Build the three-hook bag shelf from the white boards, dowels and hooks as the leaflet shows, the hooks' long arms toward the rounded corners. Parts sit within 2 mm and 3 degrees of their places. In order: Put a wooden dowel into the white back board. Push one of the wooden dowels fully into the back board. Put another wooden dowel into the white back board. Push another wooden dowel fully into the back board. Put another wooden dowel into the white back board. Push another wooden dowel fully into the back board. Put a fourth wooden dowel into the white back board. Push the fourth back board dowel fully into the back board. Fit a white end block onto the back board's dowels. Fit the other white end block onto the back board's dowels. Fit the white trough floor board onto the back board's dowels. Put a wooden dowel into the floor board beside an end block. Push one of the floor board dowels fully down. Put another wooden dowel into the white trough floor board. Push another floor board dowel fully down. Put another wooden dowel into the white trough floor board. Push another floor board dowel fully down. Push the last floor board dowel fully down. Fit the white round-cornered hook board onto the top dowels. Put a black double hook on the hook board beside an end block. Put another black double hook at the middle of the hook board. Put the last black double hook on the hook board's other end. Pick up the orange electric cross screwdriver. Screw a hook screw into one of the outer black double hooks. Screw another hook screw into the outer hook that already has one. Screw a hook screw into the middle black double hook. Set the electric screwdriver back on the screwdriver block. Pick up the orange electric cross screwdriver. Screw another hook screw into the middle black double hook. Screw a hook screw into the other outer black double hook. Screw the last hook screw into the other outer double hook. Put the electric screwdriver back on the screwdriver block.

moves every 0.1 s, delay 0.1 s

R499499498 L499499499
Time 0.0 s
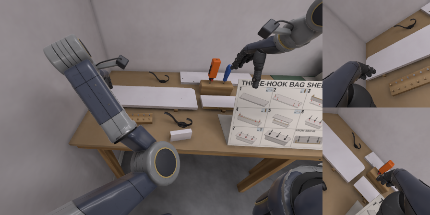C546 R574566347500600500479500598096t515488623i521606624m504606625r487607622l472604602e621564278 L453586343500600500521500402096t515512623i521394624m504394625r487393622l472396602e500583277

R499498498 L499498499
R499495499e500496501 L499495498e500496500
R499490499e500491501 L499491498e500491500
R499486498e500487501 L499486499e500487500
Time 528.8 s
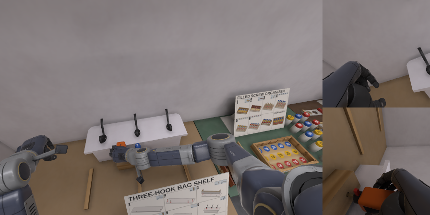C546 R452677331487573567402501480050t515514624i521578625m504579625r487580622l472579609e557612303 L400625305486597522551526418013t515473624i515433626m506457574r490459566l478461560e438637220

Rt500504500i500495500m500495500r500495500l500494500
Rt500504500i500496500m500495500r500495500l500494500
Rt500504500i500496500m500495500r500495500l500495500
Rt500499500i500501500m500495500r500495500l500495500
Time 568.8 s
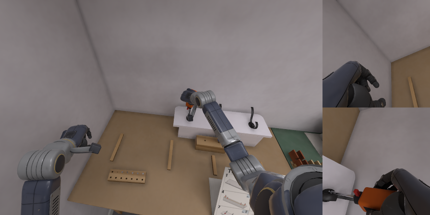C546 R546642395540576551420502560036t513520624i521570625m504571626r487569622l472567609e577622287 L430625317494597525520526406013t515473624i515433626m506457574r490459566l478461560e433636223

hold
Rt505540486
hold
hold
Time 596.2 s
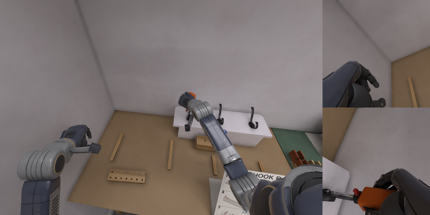C546 R543638386544564563420496560036t516520624i522570625m504571625r487569622l472566609e574629274 L430625317494597525520526405013t515473624i515433626m506457574r490459566l478461560e433636223

R500498499
hold
hold
hold
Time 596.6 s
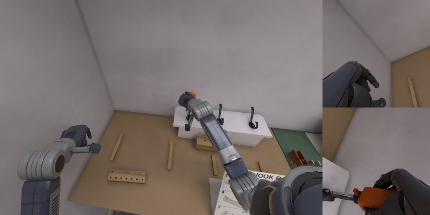C546 R543638386544564563420496560036t516520624i522570625m504571625r487569622l472566609e575629274 L430625317494597525520526405013t515473624i515433626m506457574r490459566l478461560e433636223

R497501495503500498500
R494504492505500495500
R493506491505501495500
R494505493505501495500
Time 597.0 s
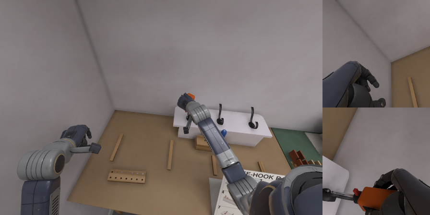C546 R541639385547559566420497560036t516520624i522570625m504571625r487569622l472566609e573630272 L430625317494597525520526405013t515473624i515433626m506457574r490459566l478461560e433636223

R496505496
R499505498501500499500
R500503499
hold
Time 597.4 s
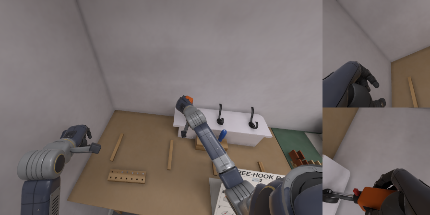C546 R541642384550555567420498561036t516520624i522570625m504571625r487569622l472566609e571632268 L430625317495597525520526405013t515473624i515433626m506457574r490459566l478461560e433636223

hold
hold
R500499499
R500500499
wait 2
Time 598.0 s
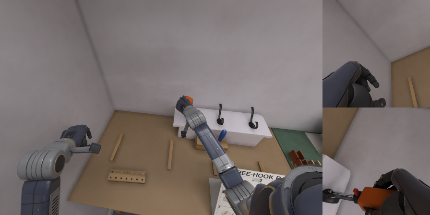C546 R541642384550555567420498561036t516520624i522570625m504571625r487569622l472566609e570632268 L430625317494597525520526406013t515473624i515433626m506457574r490459566l478461560e433636223

R500499498
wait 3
R501499498
hold
hold
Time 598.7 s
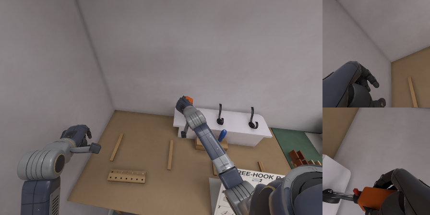C546 R541642384550555567420498561036t516520624i522570625m504571625r487569622l472566609e570632268 L430625317494597525520526405013t515473624i515433626m506457574r490459566l478461560e433636223

hold
hold
R499498499
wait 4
R501500498
R501502499
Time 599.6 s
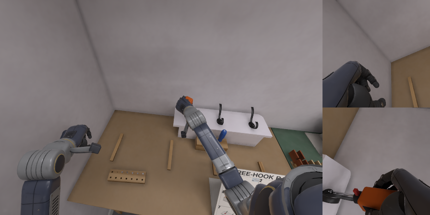C546 R541642384550555567420498561036t516520624i522570625m504571625r487569622l472566609e570632268 L430625317494597525520526405013t515473624i515433626m506457574r490459566l478461560e433636223

hold
R500500499
R500500499
hold
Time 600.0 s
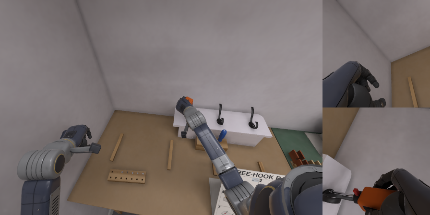C546 R541643384549555567420498560036t516520624i522570625m504571625r487569622l472566609e570633268 L430625317494597525520526406013t515473624i515433626m506457574r490459566l478461560e433636223

R500500499
hold
hold
hold
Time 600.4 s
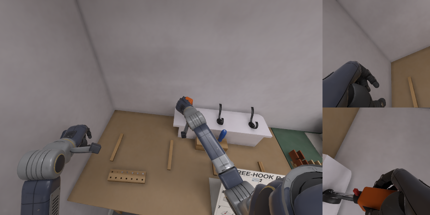C546 R541644385550555567420498560036t516520624i522570625m504571625r487569622l472566609e570633268 L430625317494597525520526406013t515473624i515433626m506457574r490459566l478461560e433636223

hold
hold
hold
hold
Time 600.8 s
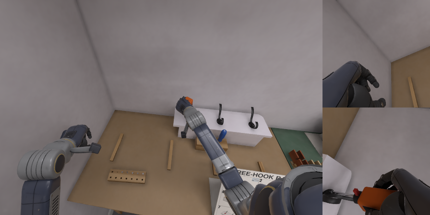C546 R541644385550555567420498560036t516520624i522570625m504571625r487569622l472566609e570633268 L430625317494597525520526406013t515473624i515433626m506457574r490459566l478461560e433636223

hold
hold
R501498499
R501496499
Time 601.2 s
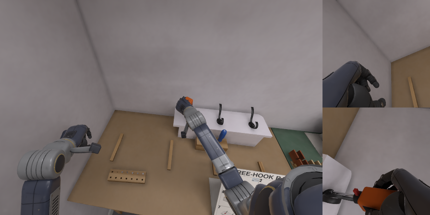C546 R541644385549555567420498560036t516520624i522570625m504571625r487568622l472566609e570632268 L430625317494597525520526405013t515473624i515433626m506457574r490459566l478461560e433636223

R502495502498500502500
R504494505495500503500
R505495506494500503500
R504495506495500503500
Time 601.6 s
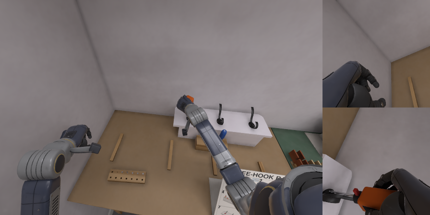C546 R542642386548560564421498561036t516520624i522570625m504571625r487568622l472566609e572631271 L430625317494597525520526405013t515473624i515433626m506457574r490459566l478461560e433636223

R504496506495500504500e510489516
R504496506494500504500
R505496506494500503500
R504496506495500503500
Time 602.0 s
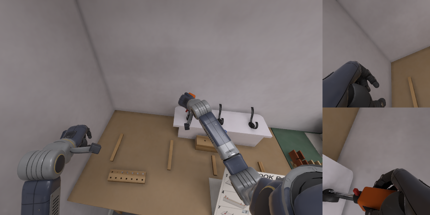C546 R544642389545567559421500561036t516520624i522571625m504571625r487568622l472566609e576627278 L430625317494597525520526406013t515473624i515433626m506457574r490459566l478461560e433636223

R505496507495500503500
R505497506494500503500
R504497506494500504500
R504497506495500503500
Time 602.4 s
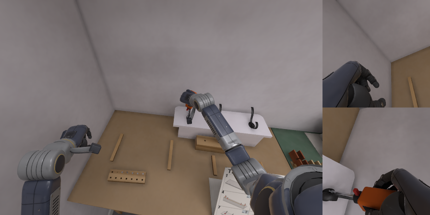C546 R546642393541574553421501561036t516520624i522571625m504571625r487568622l472566609e578623283 L430625317494597525520526405013t515473624i515433626m506457574r490459566l478461560e433636223

R502497503498500502500
Rt501539486i498478493m500491498r501494498l500501500
R500498498500500500500
hold
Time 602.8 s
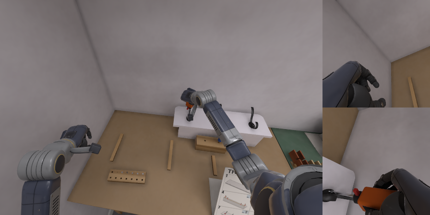C546 R546641394539577550421501561036t516520624i521571625m504571626r488568622l472566609e579621286 L430625317494597525520526405013t515473624i515433626m506457574r490459566l478461560e433636222

hold
R500499498
R500500498
hold
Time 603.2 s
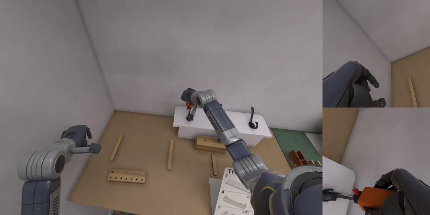C546 R547642394540577550421501561036t516520624i521571625m504571626r488568622l472567609e579620287 L430625317494597525520526405013t515473624i515433626m506457574r490459566l478461560e433636223

hold
hold
R500500498
R500502499
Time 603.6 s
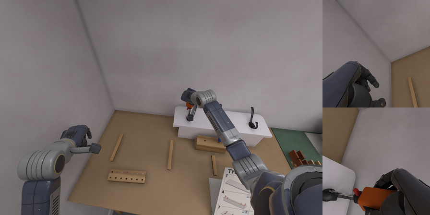C546 R547642394540577550421501561036t516520624i521571625m504571626r488568622l472567609e579621286 L430625317494597525520526405013t515473624i515433626m506457574r490459566l478461560e433636223

R500504499
R500506499
R500507499
hold
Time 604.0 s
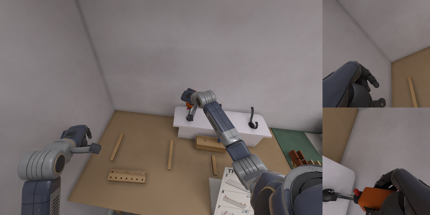C546 R547642395540577551421501561036t514520624i521570625m504571626r487569622l472567609e579621287 L430625317495597525520526406013t515473624i515433626m506457574r490459566l478461560e433636223

Rm501490497r501494498l500498500
hold
hold
Rt505539486l501500500
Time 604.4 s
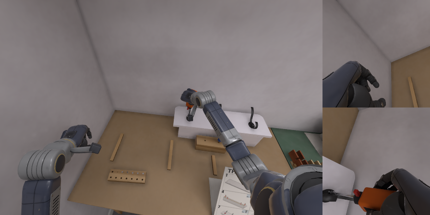C546 R546642395539577551420501560036t513520624i521570625m504571625r487569622l472566609e579621287 L430625317495597525520526406013t515473624i515433626m506457574r490459566l478461560e433636223

hold
hold
hold
hold
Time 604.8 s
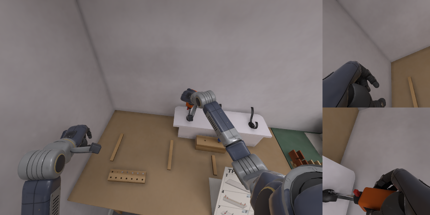C546 R546642395539577551420501560036t513520624i521570625m505571625r488569621l472567609e579621287 L430625317495597525520526406013t515473624i515433626m506457574r490459566l478461560e433636223

hold
hold
hold
Rt506539486r500495498l500499500
